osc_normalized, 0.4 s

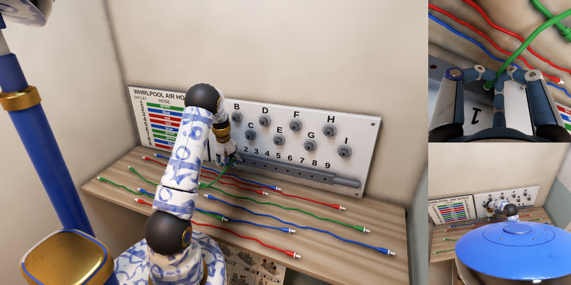R 607 131 947, 22 1 -98, -2 100 0, 1, tips 0 -15 131, 5 1 133, -4 1 133. Base. Camera -286 -366 1655, 73 46 -50, 49 -87 -7

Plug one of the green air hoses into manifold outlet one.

[-0.063, 0.002, 0.001, 0.000, 0.000, 0.000, 0.77, 0.000, 0.000, 0.000, 0.000, 0.000, 0.000, 0.000, 0.000, 0.000, 0.005, 0.000, -0.002]
